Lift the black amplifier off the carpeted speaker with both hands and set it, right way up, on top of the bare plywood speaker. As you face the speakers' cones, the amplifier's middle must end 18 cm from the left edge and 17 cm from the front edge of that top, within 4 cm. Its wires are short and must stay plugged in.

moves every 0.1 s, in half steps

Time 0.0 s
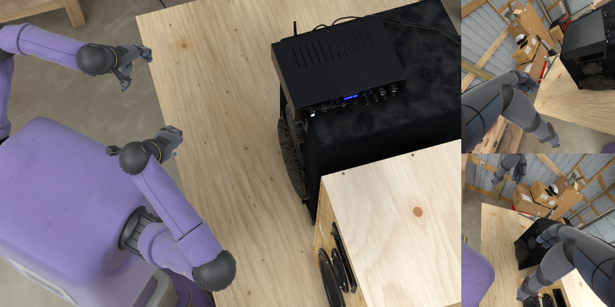C564 R435897441501600500549500587083t517489604i526592607m507592607e467880365 L412898501500600500451500413082t517511604i526408607m507408607e332872509

R496498499 L496498499
Rt500498499i500502499m500502499
Rt500492497i500508496m500508496
Rt499486492i500515491m500513492
Rt499484489i500515489m500513490
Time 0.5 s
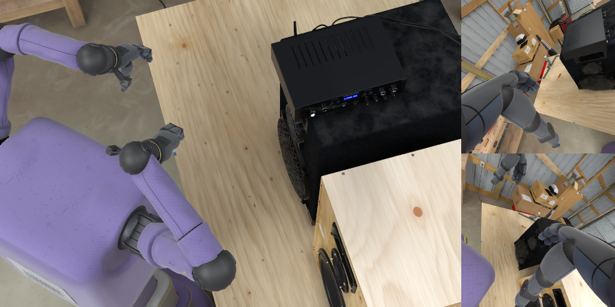C564 R435897441500600500549500587083t516479599i526602601m507602601e467880365 L412898501500600500451500413082t517511604i526408607m507408607e332872509

Rt499488489i500513489m500513490
Rt500493493
hold
Rt501499499i500502499m500502499
Rt501499499
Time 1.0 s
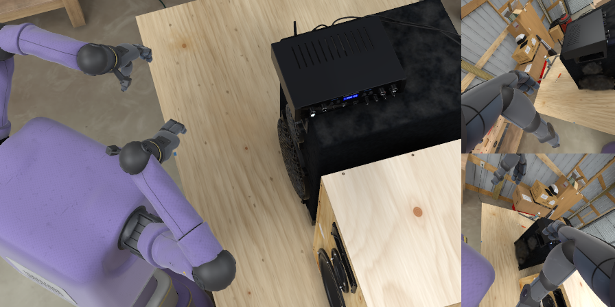C564 R435897441500600500549500587083t516469591i526613592m507613592e467880365 L412898501500600500451500413082t517511604i526408607m507408607e332872509

Lt509494502i500497499m500497499
Lt536472499i500489497m500489497
Lt550447486i500473488m500473488
Lt538428469i500473486m500473486
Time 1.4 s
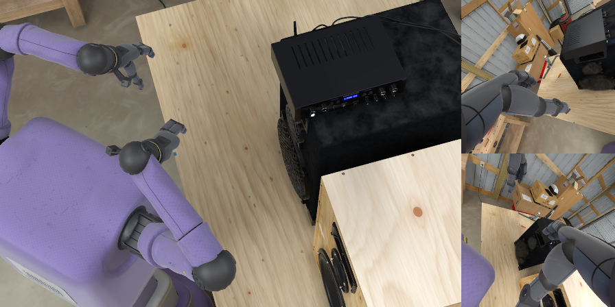C564 R435897441500600500549500587083t517469590i526613592m507613592e467880365 L412898501500600500451500413070t562475599i526389600m507389600e332872509

Lt501426460i500479486m500479486
Lt483450471
Li500493494m500493494
Lt490493497i500495495m500495495
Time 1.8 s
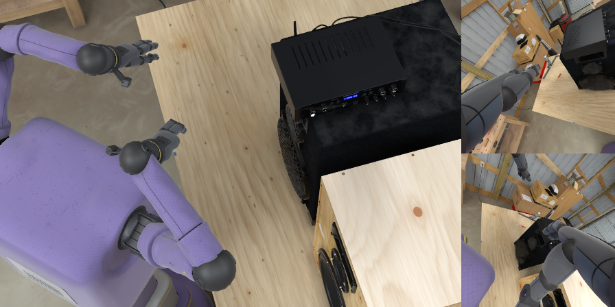C564 R435897441500600500549500587083t517469590i526613592m507613592e467880365 L412898501500600500451500413025t555414564i526373588m507373588e332872509

Lt495497499i500496496m500496496
Le496494495
Lt498499499i500499498m500499498e490486486
Lt501500500e489482481
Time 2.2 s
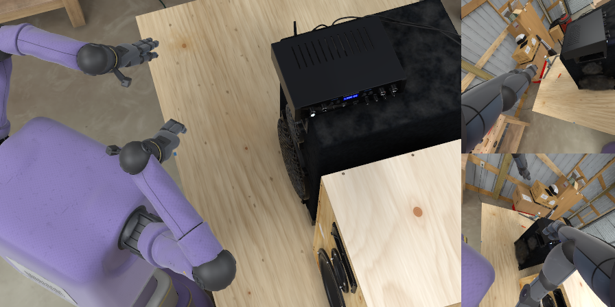C564 R435897442500600500549500587083t517469590i526613592m507613592e467880365 L412898501500600500451500413026t551412563i526370584m507370584e331871507

R495498497 Lt499500500i500499499m500499499e490486482
Re481496485
Re465492473 Lt499500500
Re458492470
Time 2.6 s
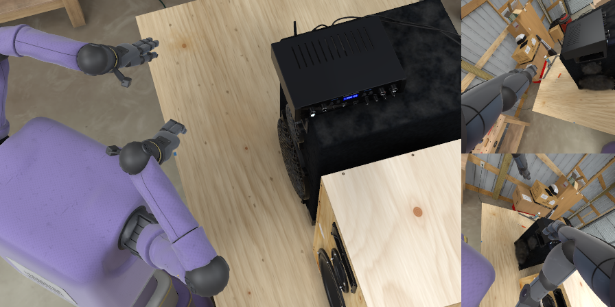C564 R435897441500600500549500587083t517469590i526613592m507613592e463879362 L412898501500600500451500413027t551412563i526369584m507369584e330869505

Re456492472
R496496499e455492473
Re453492474
R497496498501500498500e450494474
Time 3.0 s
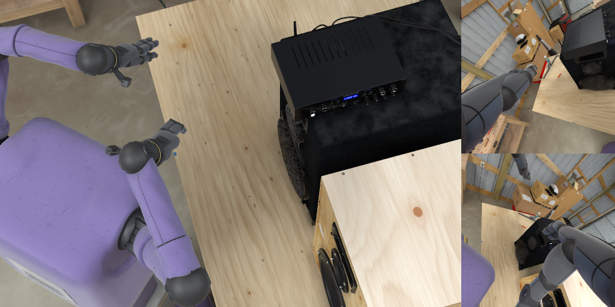C564 R435897441500600500549500587083t517469590i526613592m507613592e454877356 L412898501500600500451500413027t551412563i526369584m507369584e330869505

R497498501502500501500t500502502i500494504m500494504e454494479
R508506520503504514500t500504504e498496503 L505508508493498493500
R523514541504510527500i500495504m500495504e540498526 L514520519483494486500
R536518555507512533500i500496504m500496504e551502531 L520526528478492483500e499532542
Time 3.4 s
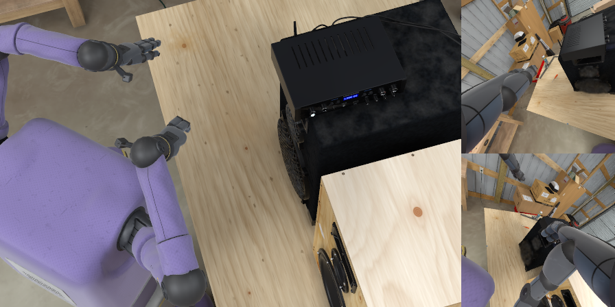C564 R438899447487599502552505585083t517472594i526607597m507607597e452876356 L415900503506599492454496411027t551412563i526369584m507369584e330871508

R541520558509512534500t500502502i500496504m500496504e545504527 L522526529476492482500
R541524551509514534500t500502502 L520526525476494482500
R538524541510514533500t500503502i500498501m500498501 L518524519478494483500
R538524537512514532500t500503502 L515522517478492483500
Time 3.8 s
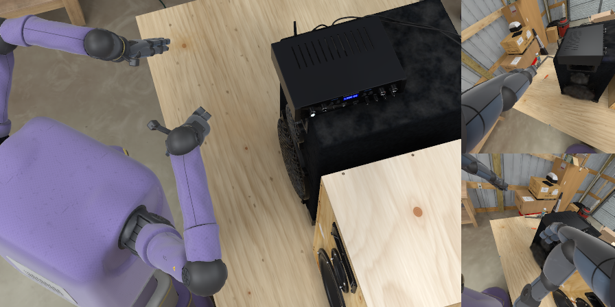C564 R446904459463592512558513580083t517475596i526604600m507604600e462878361 L420906508520595475457485411027t551412563i526369584m507369584e329878517

R540526538514514533500t500502500i500496501m500498500 L517522518478492483500
R542530537512516532500t500500499i500499500m500499500 L520526520477492485500
R545532534514516530500t500501501 L520526520477492485500
R544532531515516529500i500501500m500501500e535534501 L518524519477492485500
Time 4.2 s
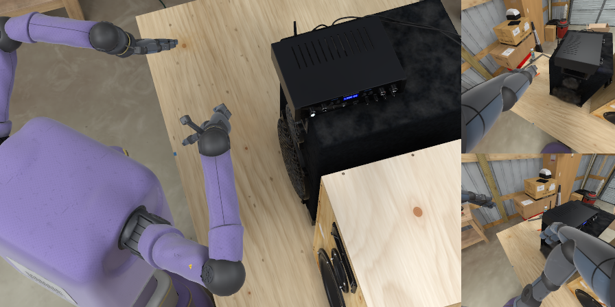C564 R456911467443578525563521575083t517477597i526602600m507602600e472885363 L426912512533586460460475412027t551412563i526369584m507369584e329885523

R542532527516516530500t500501501e533538500 L517524518477492485500
R540532524516516530500e532540499 L518524516477492485500
R539532521517516528500 L518524516477492485500
R540534519517518528500 L518524516477492485500
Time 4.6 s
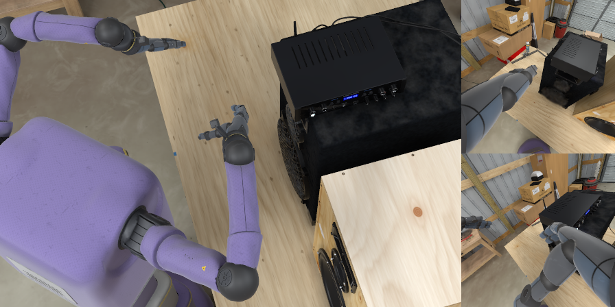C564 R465917473432560542566526570083t517478598i526603600m507603600e479894363 L431917516544573448462463415027t551412563i526369584m507369584e328893528

R538536518517518528500 L518524516477492485500
R535536516519518526500 L518524516477490485500
R533534515519520526500 L518524516477490485500
R530534512517520525500 L518524516477492485500
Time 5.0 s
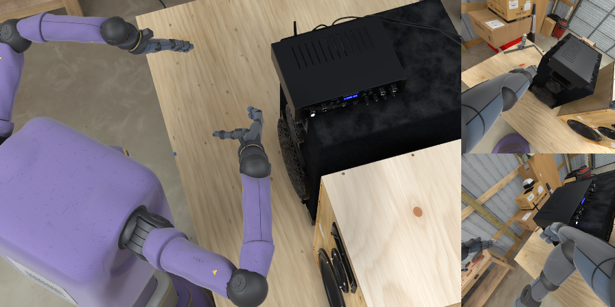C564 R473925478428538558569532565083t517478598i526603600m507603600e483904361 L436923520555557440463453420027t551412563i526369584m507369584e328901533

R527534510518520524500 L517524518478492483500
R525536509520520525500 L518524516478490483500
R525534509520520525500 L517526514477490485500
R522534510518520524500 L517526514477492485500
